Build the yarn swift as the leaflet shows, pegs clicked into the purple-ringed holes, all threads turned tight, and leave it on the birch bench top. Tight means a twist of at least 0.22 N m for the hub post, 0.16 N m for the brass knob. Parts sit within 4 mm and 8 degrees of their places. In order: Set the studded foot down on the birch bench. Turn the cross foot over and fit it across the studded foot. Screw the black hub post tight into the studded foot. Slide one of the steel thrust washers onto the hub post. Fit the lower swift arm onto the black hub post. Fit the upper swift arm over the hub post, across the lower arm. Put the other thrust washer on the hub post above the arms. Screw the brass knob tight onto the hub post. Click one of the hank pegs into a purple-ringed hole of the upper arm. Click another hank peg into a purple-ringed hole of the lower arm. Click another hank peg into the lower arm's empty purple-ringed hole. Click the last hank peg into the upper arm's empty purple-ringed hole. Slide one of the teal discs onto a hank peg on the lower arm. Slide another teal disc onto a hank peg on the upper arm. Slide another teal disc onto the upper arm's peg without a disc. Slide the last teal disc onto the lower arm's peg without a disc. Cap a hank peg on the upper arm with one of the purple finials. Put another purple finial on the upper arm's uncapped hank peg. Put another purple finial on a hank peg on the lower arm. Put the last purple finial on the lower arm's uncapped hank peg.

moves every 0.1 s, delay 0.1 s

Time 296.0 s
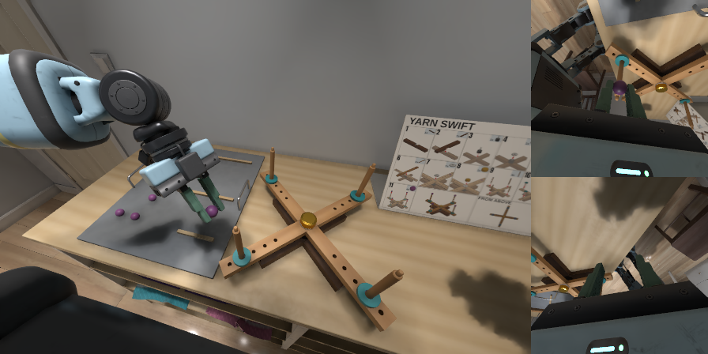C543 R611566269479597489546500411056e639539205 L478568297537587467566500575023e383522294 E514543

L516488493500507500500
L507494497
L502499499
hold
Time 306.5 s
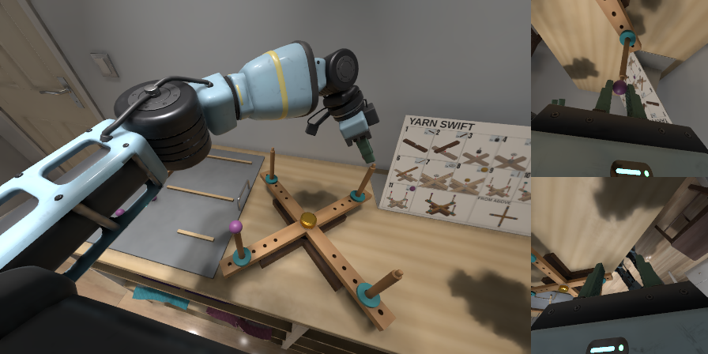C543 R611567270479597489546500411056e639539205 L564565338559579484527500596023e466528307 E514543

hold
hold
L508502499
L515505499
L517507498500500501500
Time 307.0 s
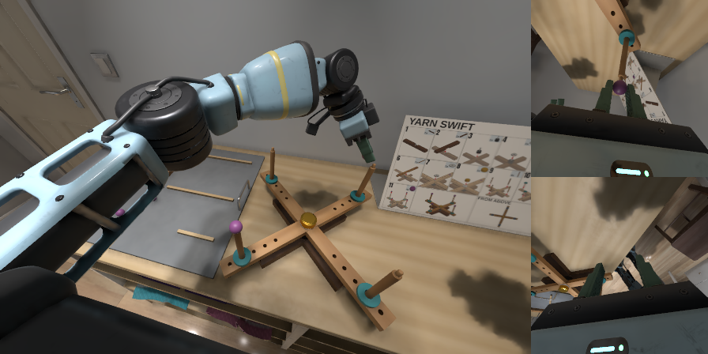C543 R611566270479597489546500411056e639539205 L566566337559579484527500596023e470529305 E514543

L514506499
L509507500
L503508500
L500509500
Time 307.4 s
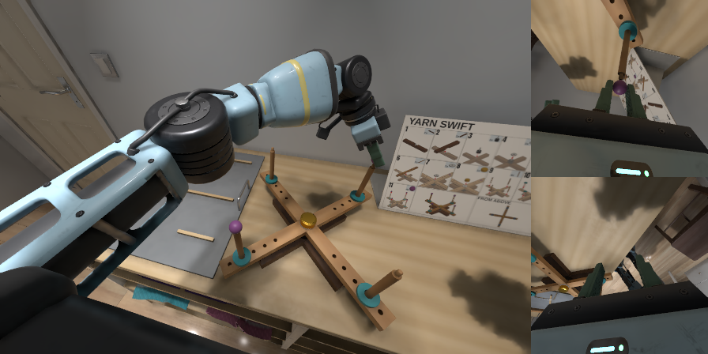C543 R611567270478597489546500411056e639539206 L571569337558580484527500596023e476531302 E514543

L499508500e497501502
L499505500e497498501
hold
L500500500
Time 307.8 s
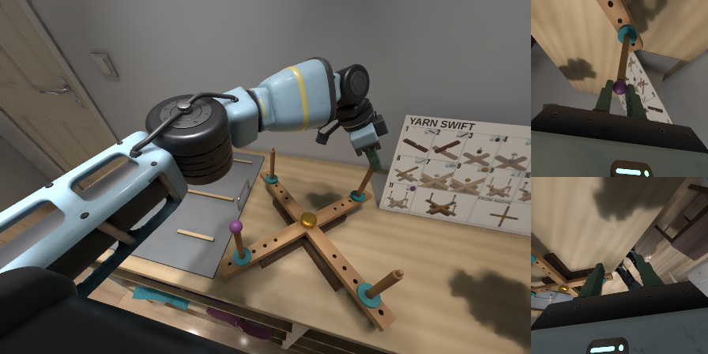C543 R611566269478597489546500411056e639539205 L571571337558580484527500596023e475531303 E514543

hold
hold
L500500500500500500517
hold
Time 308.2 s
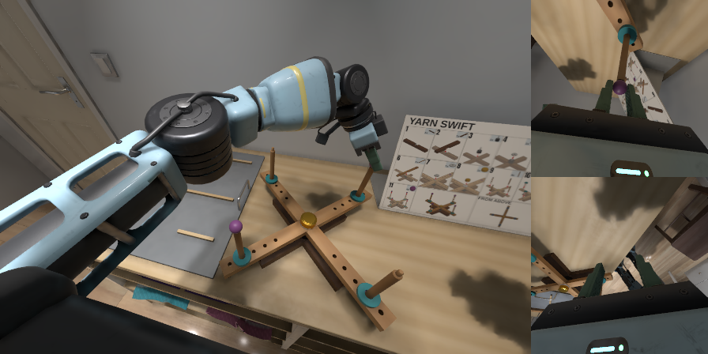C543 R611566269478597489546500411056e639539205 L571571337558580484527500596023e475531303 E514543

hold
hold
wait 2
L491489502
L480480504500499500500
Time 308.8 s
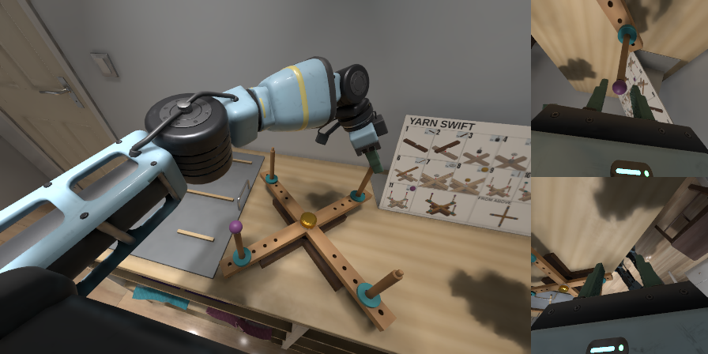C543 R611566269478597489546500411056e639539205 L571571337558580484527500596040e475531303 E514543

L469485504500497500500
L462499501500496501500
Re500500500 L455507499500494501500e443490515
L449510497500493501500e438489511
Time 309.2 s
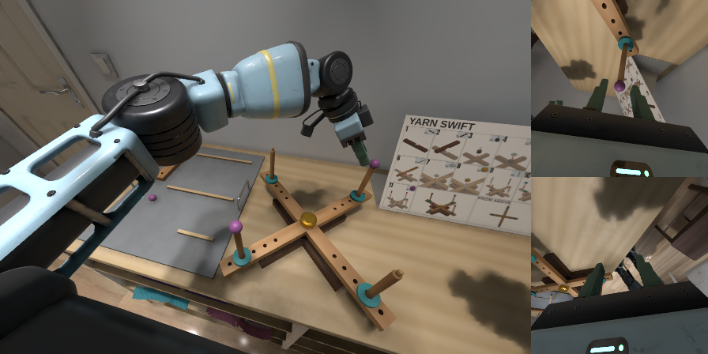C543 R611566269478597489546500411056e639539205 L556567338558580487522500598040e453525310 E514543

L445513496500493501500e437492506
L444514496500493501500e440494501
L444515496499493502500e443494496
L444512496499493502500
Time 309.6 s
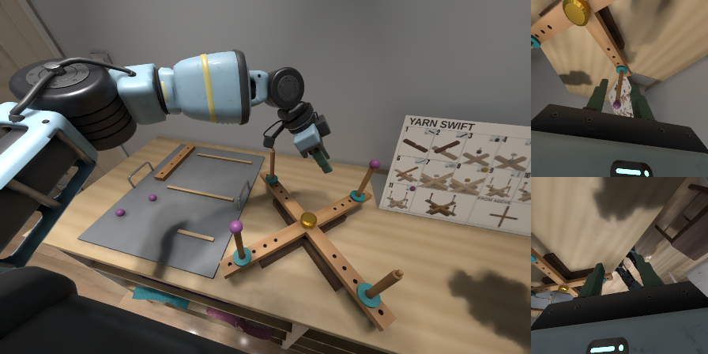C543 R611566269478597489546500411056e639539205 L533573337558581494510500599040e427522311 E514543

L443515496500492502500
L444515497500492501500
L444514498500493501500
L443514498499493502500e452503480
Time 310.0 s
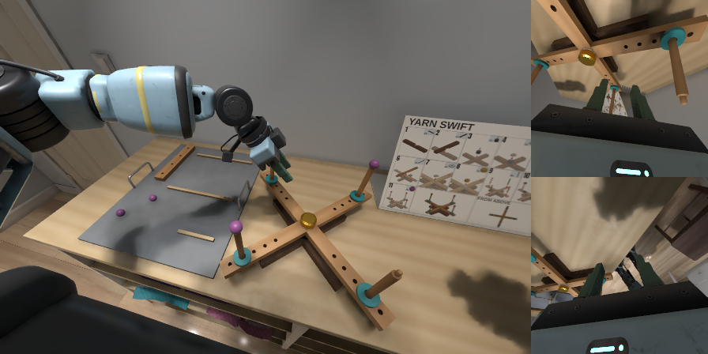C543 R611567270478597489546500411056e639539205 L511578336557582500500500600040e409522308 E514543

L444513500499492502500e456503478
L444513502500492502500e457507476
L444514504500492502500e460511475
L443515506499492502500e462512473
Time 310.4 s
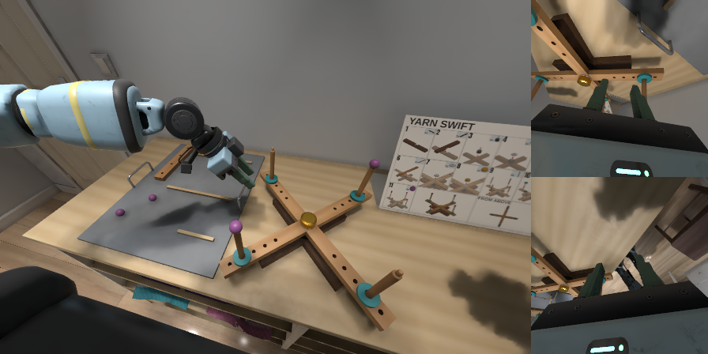C543 R611566270478597489546500411056e639539205 L484585336555583508487500599040e384526296 E514543

L444514508499492501500e465515472
L444513509500492501500e468515471
L443515510500492502500e472516472
L443513511500492502500e476514472
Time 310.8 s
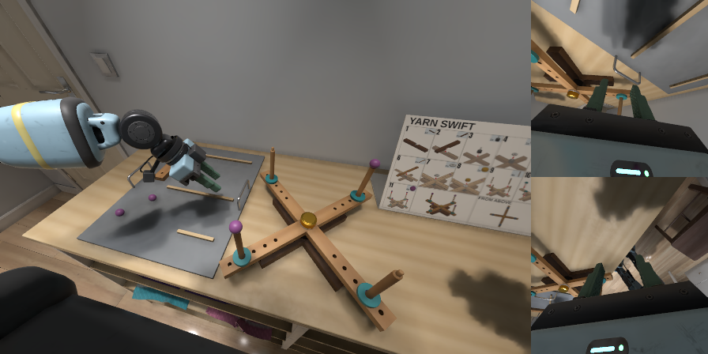C543 R611566270478597489546500411056e639539205 L459590340552584514475500597040e370532283 E514543

L444514511499492502500e479513474
L444514511499493501500e482514475
L444514511500492501500e485512476
L444515510499492502500
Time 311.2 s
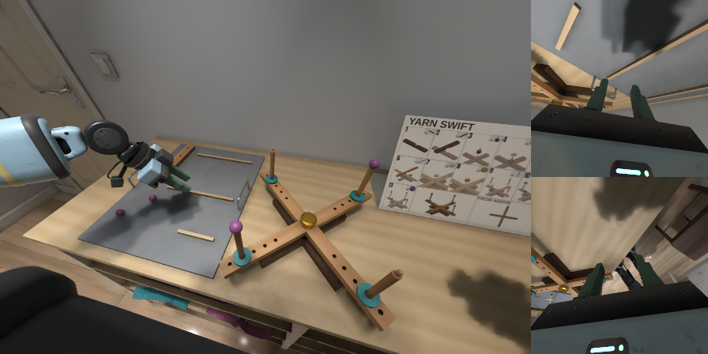C543 R611567270478597489546500411056e639539205 L435597345549585519464501593040e361538272 E514543

L445513510499492502500
L447513510500493501500
L455511509500494501500
L469507506500495501500
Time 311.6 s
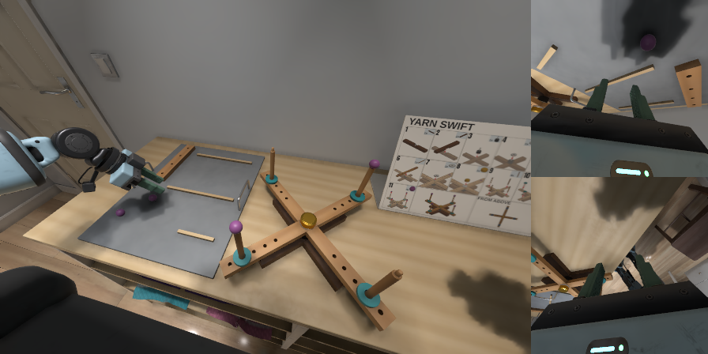C543 R611567270478597489546500411056e639539205 L411603349545586523454501589040e358542266 E514543

L483504504500497501500
L493502502
hold
hold
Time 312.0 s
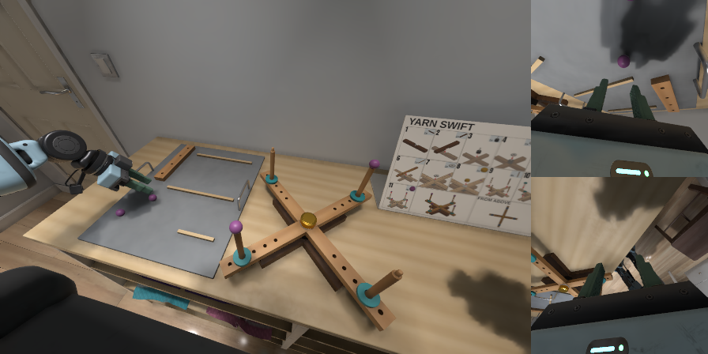C543 R611567270478597489546500411056e639539205 L405604350543587525450500587040e358542265 E514543

hold
hold
L498511499
L497521498
L497524499499500500500
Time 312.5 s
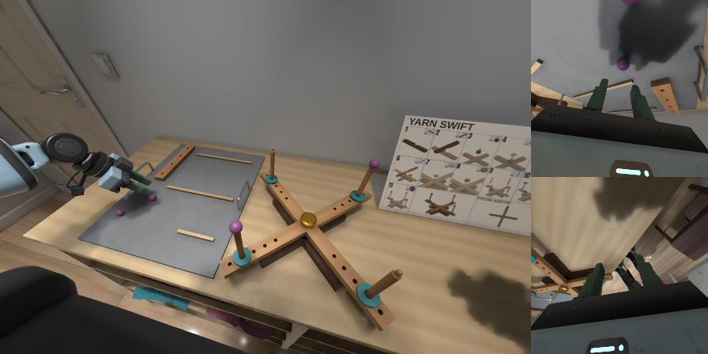C543 R611567270478597489546500411056e639539206 L404607350543587525450500587040e358543265 E514543

L498521500
L500520500
L500518499
L500511500
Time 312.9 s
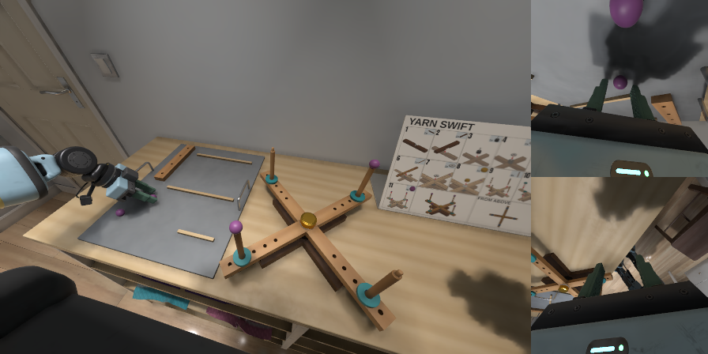C543 R611567270478597489546500411056e639539205 L404617350543587524450501587040e359544267 E514543

hold
hold
L500501500500500500460
hold
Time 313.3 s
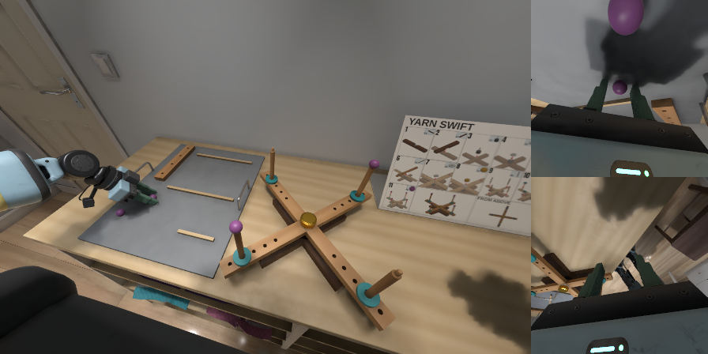C543 R611567270478597489546500411056e639539206 L404618350543587524450501587036e359544267 E514543

hold
hold
hold
hold
L506488501500501500500
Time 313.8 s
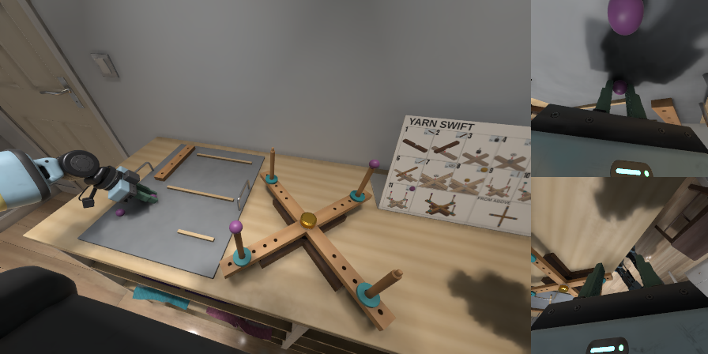C543 R611567270478597489546500411056e639539206 L404618350544587524450501587023e359544267 E514543

L515475501500503500500
L531469503500507500500
L545472504500511500500
L553473506500512500500e515488527
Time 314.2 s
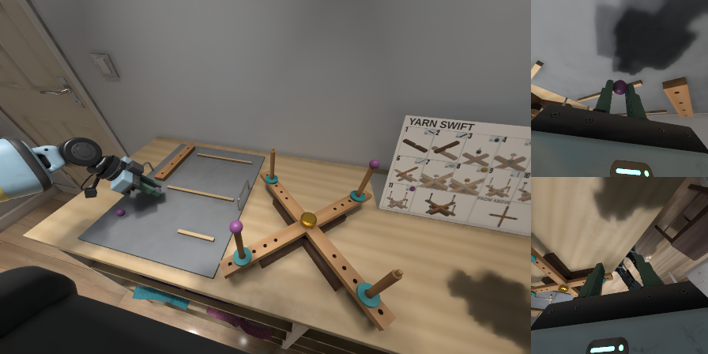C543 R611567270479597489546500411056e639539206 L413608351545587521457501590023e360543269 E514543

L555473505500513500500e517485529
L554473505500513500500e521484530
L553474504500513500500e524486530
L553473505500512500500e526484529
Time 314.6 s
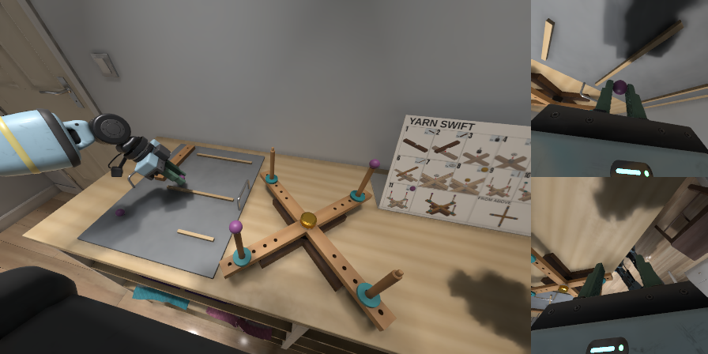C543 R611567270479597489546500411056e639539206 L436596353548587512475501597023e367537281 E514543

L552475505500512500500
L553473505500512499500
L553475504500512500500
L553474505501512500500
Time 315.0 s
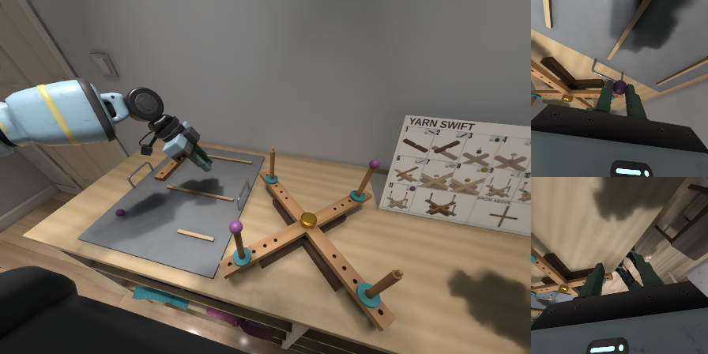C543 R611567270479597489546500411056e639539205 L462584355550587502495501600023e384529296 E514543

L553474505501513500500e541486524
L552474505500513500500e546485523
L552474505500512500500e547489520
L550475504500511499500e547491517
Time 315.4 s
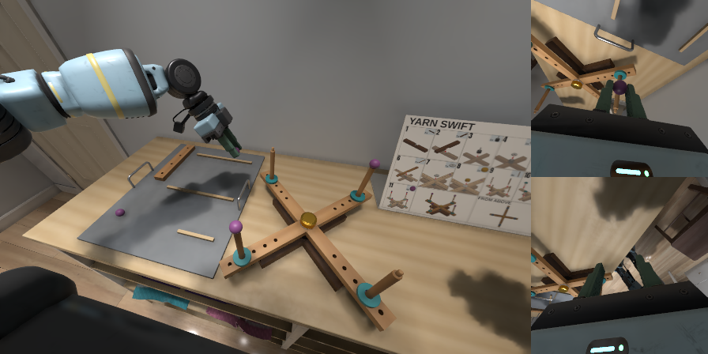C543 R611566269479597489546500411056e639539205 L482574356549587494512500599023e398525304 E514543

L544479504500510499500
L531484503500507500500
L519491501500504500500
L508495501
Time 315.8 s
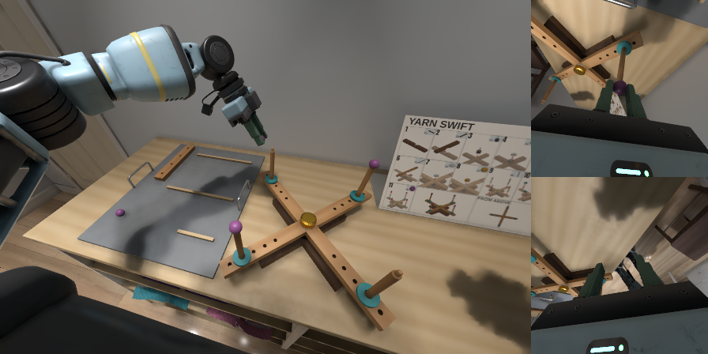C543 R611567270479597489546500411056e639539205 L499565358548587487525501597023e419522310 E514543

hold
hold
L500501500500501500500
hold
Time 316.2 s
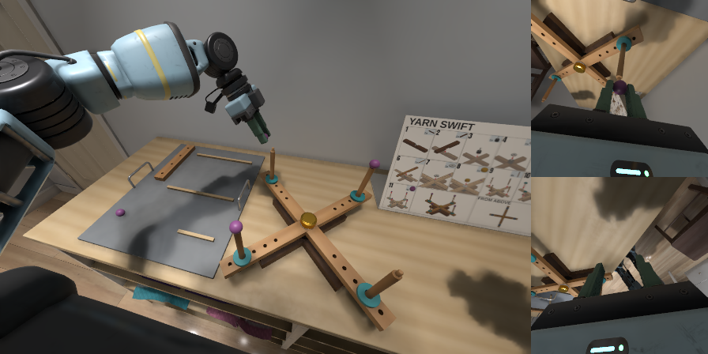C543 R611567270479597489546500411056e639539205 L500565358548586487526500597023e419522310 E514543

L500500500
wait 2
L507503499
L514507497
L516509496
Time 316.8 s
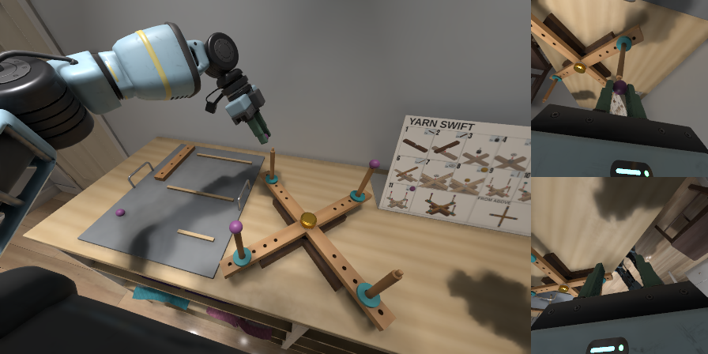C543 R611567270479597489546500411056e639539205 L502566358548586486527500596023e421523311 E514543

L512509497
L507509498
L502509499
L500508500
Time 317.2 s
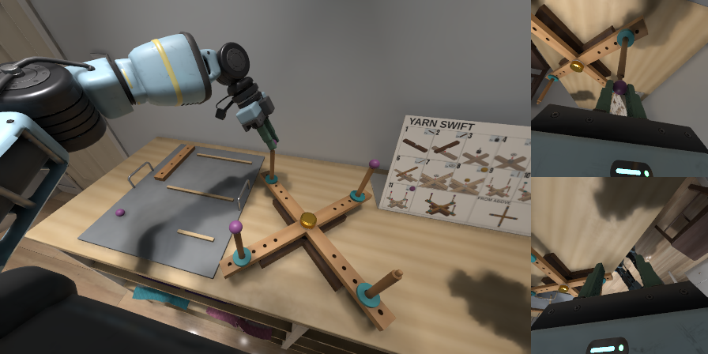C543 R611567270478597489546500411056e639539205 L506570356548587486527500596023e423524312 E514543

L500508500
L500505500
hold
hold
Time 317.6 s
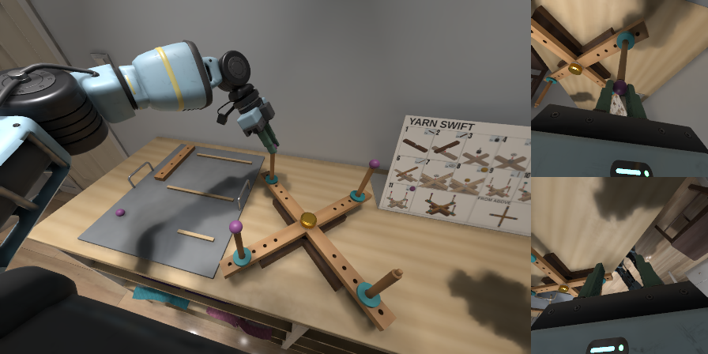C543 R611567270478597489546500411056e639539205 L506572356548586486526500596023e423525312 E514543

L501500500
L502500500
hold
L500500500500501500517
hold
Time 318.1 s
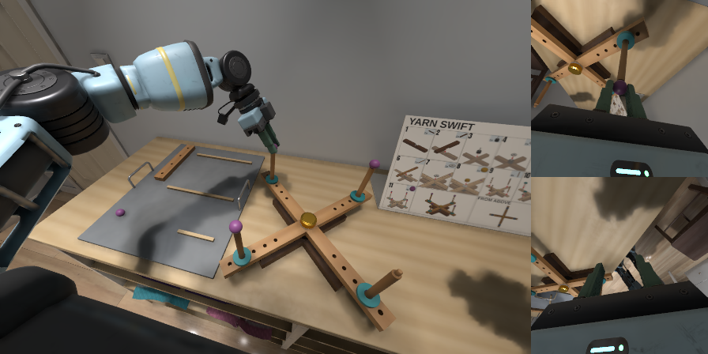C543 R611567270478597489546500411056e639539205 L506572356548587486527500596023e423525312 E514543

L500500500500500500500
hold
hold
L500500500
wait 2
L492488502e497492498
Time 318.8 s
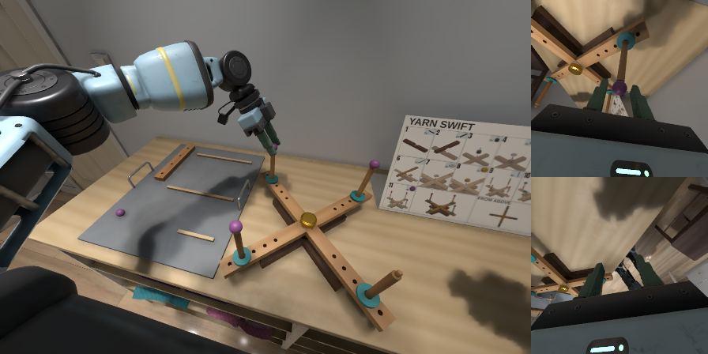C543 R611567270478597489546500411056e639539205 L506572356548587486527500596040e423525312 E514543

L482479502500502500500e491489496
L468487496500515500500e487496497
L455503489500528500500
L447513486500536500500
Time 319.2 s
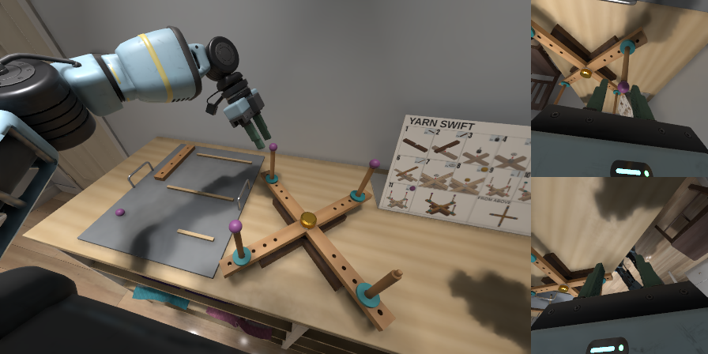C543 R611567270478597489546500411056e639539206 L493568355544587477547500588040e417524311 E514543

L445519485500538501500
L444519484500539501500
L443519484500539501500e486508498
L442519485499539500500
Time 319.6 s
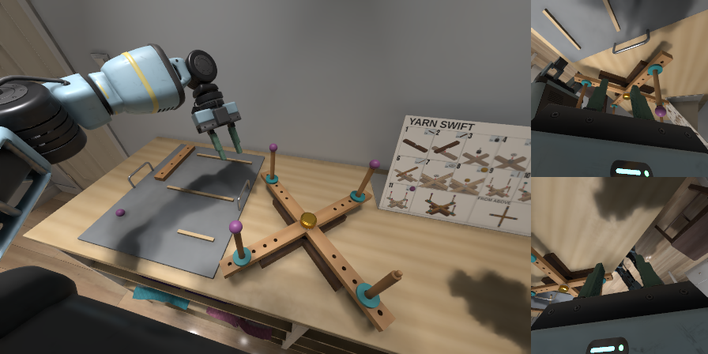C543 R611567270478597489546500411056e639539205 L469576348525587457587500550040e410530310 E514543

L442519486500539501500
L442520487500540501500
L443519487500540501500e480499492
L442519488500539501500e478490490
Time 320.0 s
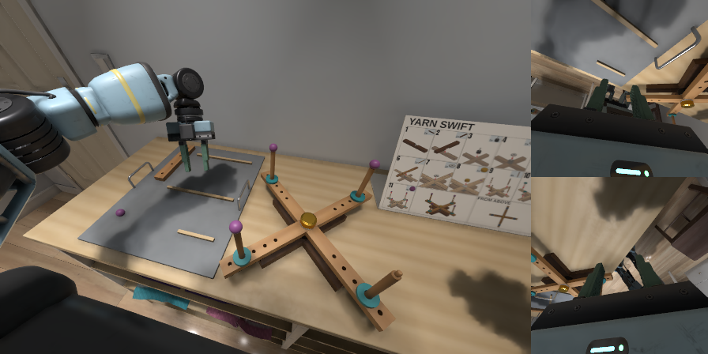C543 R611567269478597489546500411056e639539205 L445584343497587450600500494040e402532307 E514543

L442518489500539501500e476490487
L442518490500539501500e473495484
L443518491500539501500e469502482
L444519491500539500500e465506478
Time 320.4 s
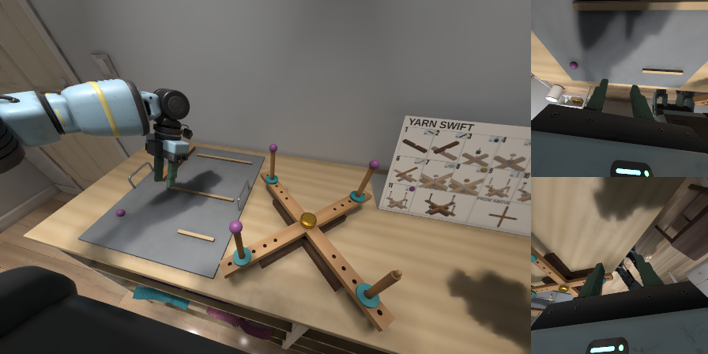C543 R611567270478597489546500411056e639539205 L423591339473587458584500446040e393529303 E514543

L445518492500539500500e464506474
L445517492500539501500e462505468
L446518492500538501500e461511464
L451516494500535500500e463515462
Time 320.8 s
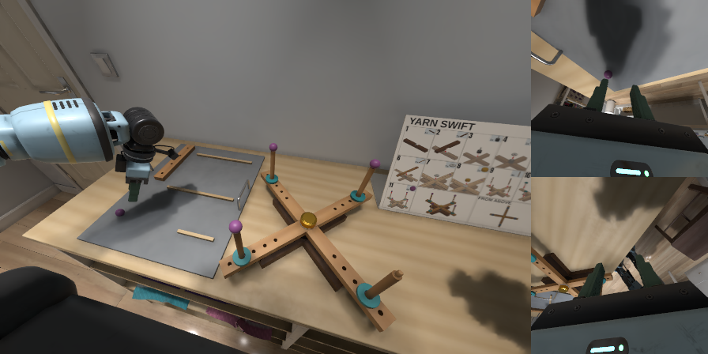C543 R611566269478597489546500411056e639539205 L396599335453587483535500406040e373533287 E514543

L457515494500531500500
L471510496500522501500
L483505498500513501500
L493502500
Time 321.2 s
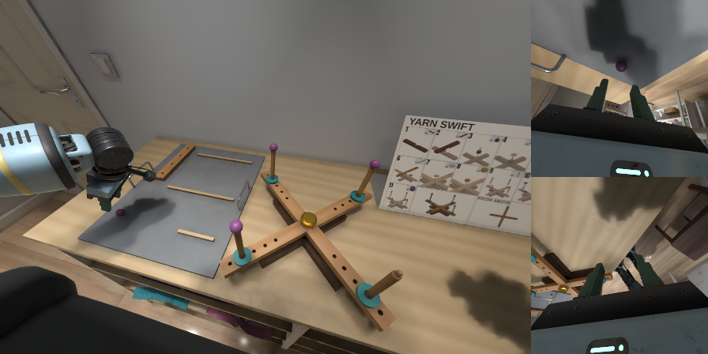C543 R611566270478597489546500411056e639539206 L383604333450587499502500400040e364538276 E514543

hold
L500500500500500500500
hold
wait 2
L500510500
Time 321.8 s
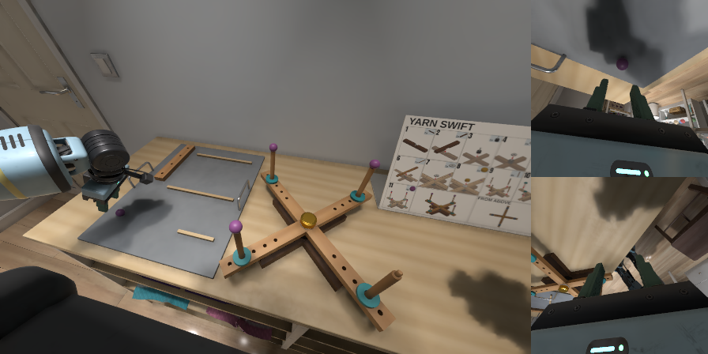C543 R611567270478597489546500411056e639539205 L382604333450587500500500400040e363538274 E514543

L499521501499500500500
L499524501
L500521500
L500519500
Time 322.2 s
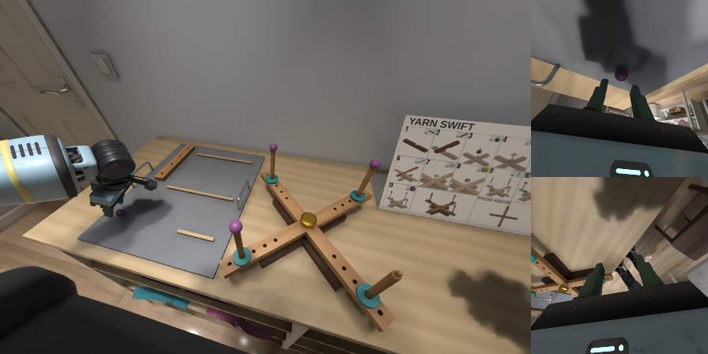C543 R611567270479597489546500411056e639539205 L382612333450587499500499400040e364540276 E514543

L500517500
L500511500
hold
L500501500500500500460
